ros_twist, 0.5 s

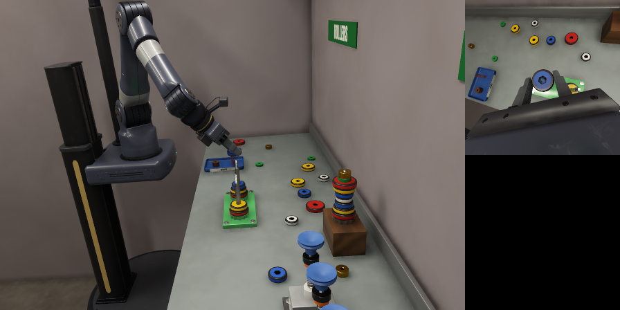R 435 -291 199, 57 29 -77, 45 -89 0, 44. Base. Camera 487 -1329 580, -5 93 -36, 100 2 -9

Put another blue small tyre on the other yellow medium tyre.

twist: {linear: {x: 0.004, y: -0.141, z: -0.030}, angular: {x: 0.00, y: 0.00, z: -0.18}}
gripper: {position: 0.036}
cmd_vel: {linear: {x: 0.000, y: 0.000}, angular: {z: 0.000}}
